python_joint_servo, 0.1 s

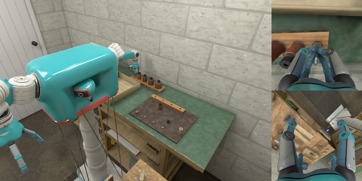R joints 85 105 -59 127 115 -101 -43, 298 -379 454, 1 -9 -100, 2 100 -9, 126, tips 0 -73 123, 72 0 123, 0 72 123, -72 0 123. L joints -52 32 66 66 61 -82 -43, -221 741 66, 0 0 -100, -74 -67 -1, 3, tips 0 8 123, 8 0 123, 0 -8 124, -8 0 124. Torso joints 625. Base. Camera 775 -360 901, -55 61 -58, 75 66 -1
right.servo_j([1.479, 1.825, -1.030, 2.223, 2.014, -1.759, -0.757])
right.gripper.move(0.126)
right.move_thumb(0.000, -0.073, 0.123)
right.move_index(0.072, 0.000, 0.123)
right.move_middle(0.000, 0.072, 0.123)
right.move_ring(-0.072, 0.000, 0.123)
left.servo_j([-0.907, 0.555, 1.147, 1.150, 1.059, -1.426, -0.745])
left.gripper.move(0.003)
left.move_thumb(0.000, 0.008, 0.123)
left.move_index(0.008, 0.000, 0.123)
left.move_middle(0.000, -0.008, 0.124)
left.move_ring(-0.008, 0.000, 0.124)
torso.move(0.625)
base.move(0.000, 0.000, 0.000)

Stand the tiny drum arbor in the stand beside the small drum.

right.servo_j([1.479, 1.824, -1.031, 2.223, 2.014, -1.759, -0.756])
left.servo_j([-0.901, 0.555, 1.143, 1.141, 1.057, -1.420, -0.749])
left.gripper.move(0.000)
left.move_thumb(0.000, 0.002, 0.119)
left.move_index(-0.001, 0.001, 0.118)
left.move_middle(0.000, 0.002, 0.119)
left.move_ring(0.002, 0.001, 0.118)
